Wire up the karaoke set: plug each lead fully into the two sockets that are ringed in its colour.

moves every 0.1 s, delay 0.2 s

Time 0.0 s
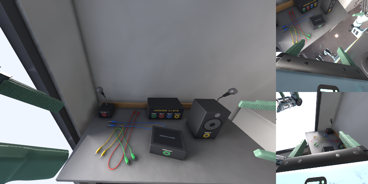C528 R561541291412517545536463585110e614606245 L469526275552579532562491422110e387530285

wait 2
R499500501
R497499503499500501500
R495498504498499501500
R493498506498499501500
R491498508498499502500
R489498509497499502500e496498510
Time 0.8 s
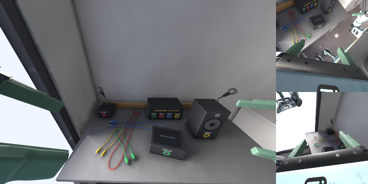C528 R560541292412517544536465586110e614606246 L469526275552579532562491422110e387530285

R487497510496499502500e496497512
R484497511496499502500e497495513
R482497513495499502500
R480497513495498503500
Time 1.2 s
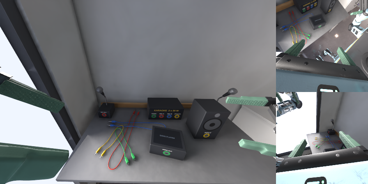C528 R555540296411517542536469588110e613604250 L469526275552579533562491422110e387530285

R478497514495498502500
R475498514494499502500
R473499514494499501500
R471501514493499501500e497490516
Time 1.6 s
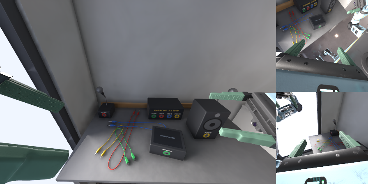C528 R547539302409517538534477591110e612601256 L469526275552579532562491422110e387530285

R469502514493499501500e498488515
R469503513493499500500e497488516
R467505513493500499500e496487517
R466507512494500499500e497486516
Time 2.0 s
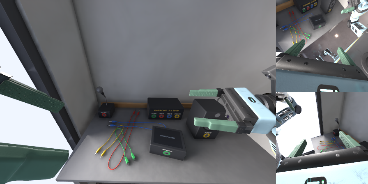C528 R534539308408519535533488594110e610597264 L469526275552579532562491422110e387530285

R466509511494500499500e497485515
R467511511494501498500e496485515
R467513510494501497500e496483515
R467516508494501497500e497483514
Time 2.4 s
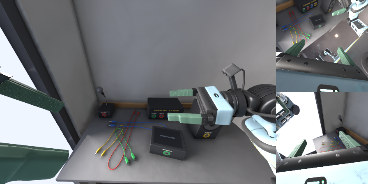C528 R520542313408524532532497595110e609591271 L469526275552579532562491422110e387530285

R469519508495502496500e497483513
R472521507496502496500e497483512
R473522507496502495500e497482512
R476524507496502495500e497482511
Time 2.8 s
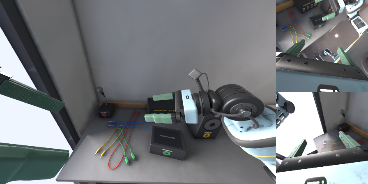C528 R506549318410531532534503594110e607583277 L469526275552579532562491422110e387530285

R479525506497502495500e498481510
R483527506497503495500e499482508
R485527506498503495500e498482508
R488527505499502495500e498483507
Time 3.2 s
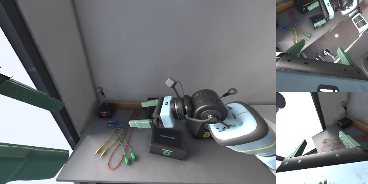C528 R495560321414539532537506593110e605575282 L469526275552579532562491422110e387530285

R492528506499502495500e500484505
R495526506499503495500e499484505
R497525506499503495500e498484505
R498525505499502495500e498486504
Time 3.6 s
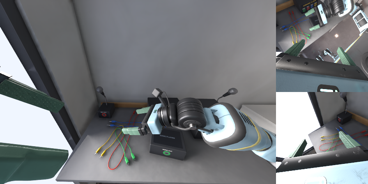C528 R489571323418546534541505591110e605568285 L469525275552579532562491422110e387530285

R500523505499502495500e499486503
R502521505500502496500e500489502
R504520505500502496500e500489502
R505518505500502496500e500489502
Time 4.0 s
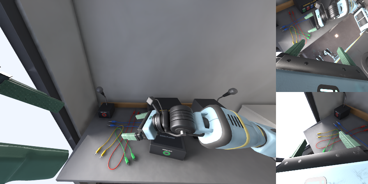C528 R489582326423553536545504589110e604562287 L469526275553579533562491422110e387530285

R504515504500502497500e501491501
R504512503500501498500e499491501
R504510503500501498500e499492501
R504508503500501498500e501496500
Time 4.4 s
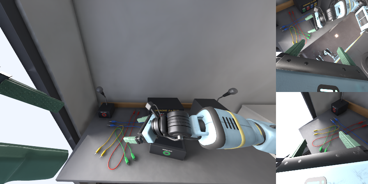C528 R490590328427557539548501588110e604558288 L469525275552579532562491422110e387530285

R502506502e498497501
R501503501500500499500e498498501
hold
hold
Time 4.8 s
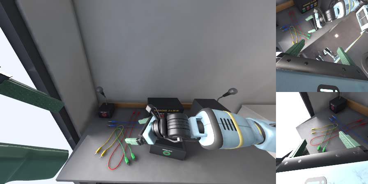C528 R492593329429558540549500587110e604555288 L469526275553579532562491422110e387530285

hold
B502499501
B511496503
B523490507
B536485511
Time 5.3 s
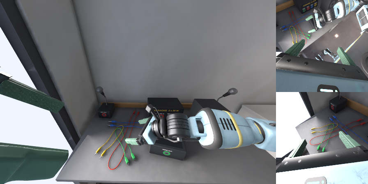C528 R492594329429559539549500587110e604555288 L469525275553579533562491422110e387530285

B546481515
B553479517
R500501501 B556478518
B557477518
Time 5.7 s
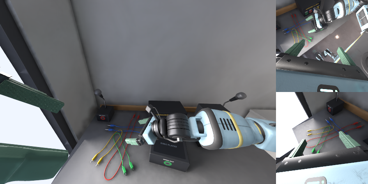C528 R492594329429559540549500587110e604555288 L469525275553579533562491422110e387530285

B555478518
B549480516
B540484513
B529488509
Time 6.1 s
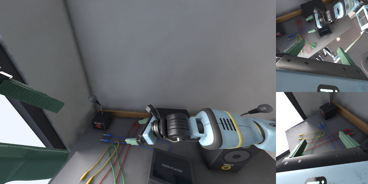C529 R492594329429559539548500587110e604555288 L469525275552579532562491422110e387530284

B517493505
hold
hold
hold
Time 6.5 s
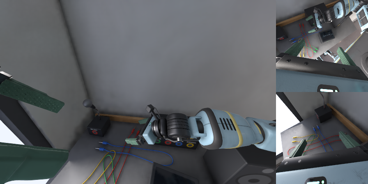C529 R492594329429559539548500588110e604555287 L469526275552579532562491422110e387530284

hold
hold
hold
hold
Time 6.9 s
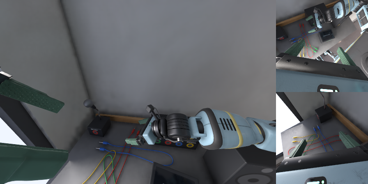C528 R492594329429559539548500587110e604555288 L469525275553579533562491422110e387530285

hold
R498500498500496500500
R496501496500492500500
R494501494500488500500
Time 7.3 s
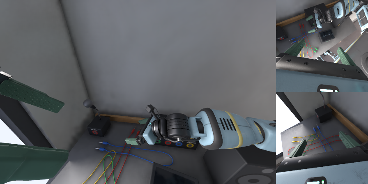C528 R492594329429559539548500587110e604555288 L469525275553579532562491422110e387530285

R491500492500485500460
R487500488499483500460
R482500485500481500460
R476499482500481500460
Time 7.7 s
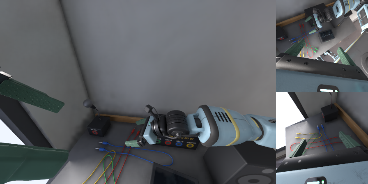C528 R489594326424558527534500594109e603552289 L469525275552579532562491422110e387530285

R471499478500481500466
R466501474500481500500
R463502471500481500500
R461504470500482500500
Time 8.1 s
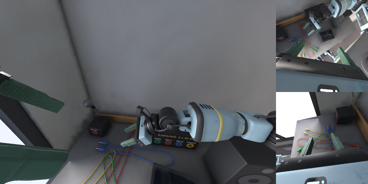C528 R479594319419558506507500600051e596553293 L469525275552579532562491422110e387530285

R460506470500482500500
R462511471500482500500
R465515473500482501500
R469520475499482501500
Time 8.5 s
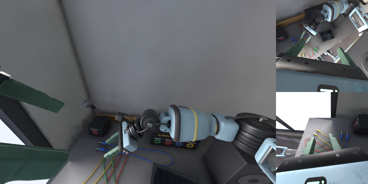C528 R462595307421558483479500598046e580559298 L469525275552579532562491422110e387530285

R473524478499482500500
R477531481500482500500
R481536484500482500500
R485540486500483500500
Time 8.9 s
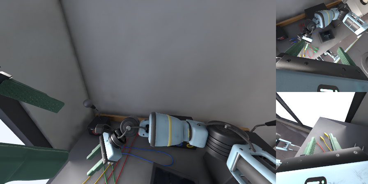C528 R448604296428558462453500589046e562570299 L469525275552579532562491422110e387530285

R489541488500484500500
R492539491500487500500
R494533493500491500500
R496526495501495500500
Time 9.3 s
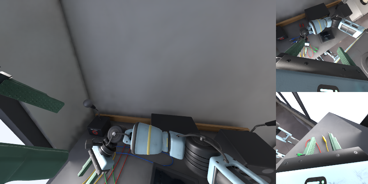C528 R441621289440557444432500574046e546580294 L469525275552579532562491422110e387530285

R497519497
R498509499
R499503500500500500500
hold
